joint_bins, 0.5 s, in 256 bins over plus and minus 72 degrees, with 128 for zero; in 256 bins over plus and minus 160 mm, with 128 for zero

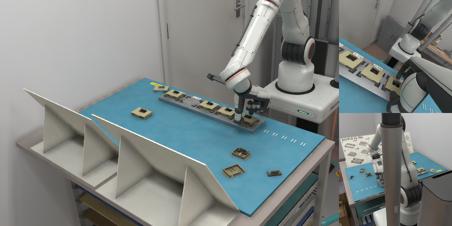R joints -3 22 107 -36 109 151, 434 -10 39, -2 -8 -100, -100 2 2, 29, tips 23 31 156, 23 101 158, 9 63 90, -15 61 81, -31 58 73. Torso joints 427. Base. Camera 1662 766 904, -62 -60 -50, -66 74 -7

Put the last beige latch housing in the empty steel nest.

122 130 118 119 138 116 57 128 129 126 128 127 126 128 127 138 128 126 136 128 126 134 128 128 128 128
